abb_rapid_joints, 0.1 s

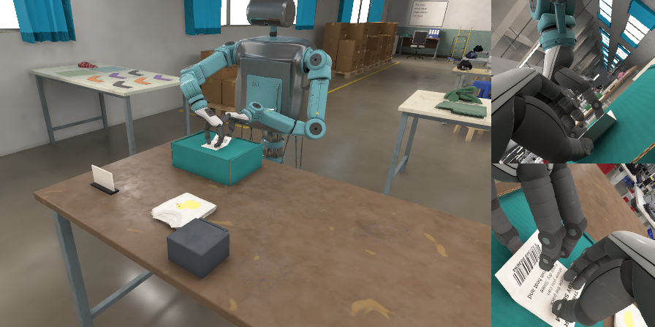R joints 80 8 -73 56 92 -64 -50, 573 29 918, 6 0 -100, 3 100 0, 27, tips 15 27 125, 21 69 125, 4 68 126. L joints 26 15 -60 114 -51 -68 63, 509 28 933, 75 1 -67, -67 8 -74, 23, tips 14 -25 124, 21 -63 125, 4 -63 125. Torso joints 300. Base. Camera 1549 791 1395, -77 -48 -42, -54 84 3
T_ROB_R: MoveAbsJ [79.9,7.6,-72.5,55.6,92.2,-63.9,-50.1], vmax, fine, tool0;
T_ROB_R: g_MoveTo 26.7;
T_ROB_R: Set_thumb [15.3,26.8,124.7];
T_ROB_R: Set_index [21.2,69.3,125.5];
T_ROB_R: Set_middle [4.5,67.7,125.5];
T_ROB_L: MoveAbsJ [26.3,14.7,-59.9,113.5,-51.2,-67.6,63.3], vmax, fine, tool0;
T_ROB_L: g_MoveTo 23.1;
T_ROB_L: Set_thumb [13.9,-25.3,124.1];
T_ROB_L: Set_index [20.9,-63.2,125.5];
T_ROB_L: Set_middle [4.4,-63.5,125.4];
Set_torso [299.7];
Set_base [0.0,0.0,0.0];

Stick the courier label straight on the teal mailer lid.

T_ROB_R: MoveAbsJ [79.4,7.5,-72.6,55.2,92.2,-63.7,-50.7], vmax, fine, tool0;
T_ROB_R: g_MoveTo 28.5;
T_ROB_R: Set_thumb [15.3,25.2,124.7];
T_ROB_R: Set_index [21.2,70.0,125.5];
T_ROB_L: MoveAbsJ [26.1,14.8,-60.0,114.0,-51.4,-67.9,63.1], vmax, fine, tool0;
T_ROB_L: g_MoveTo 18.3;
T_ROB_L: Set_thumb [15.0,-29.5,124.1];
T_ROB_L: Set_index [20.9,-63.0,125.5];
T_ROB_L: Set_middle [4.4,-63.8,125.6];
Set_base [0.1,0.0,0.0];
